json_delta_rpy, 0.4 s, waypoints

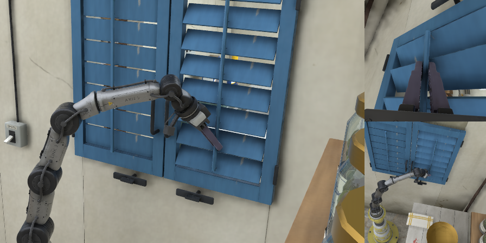R 295 -433 1293, 50 -42 -76, 64 77 0, 11. Camera -822 -820 1740, 87 39 -31, 42 -90 5

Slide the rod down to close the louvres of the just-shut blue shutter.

{"arm": {"position": {"x": 0.1, "y": -0.1, "z": -23.2}, "rotation": {"roll": 0.3, "pitch": 0.3, "yaw": 0.0}, "grip": 0.00}}
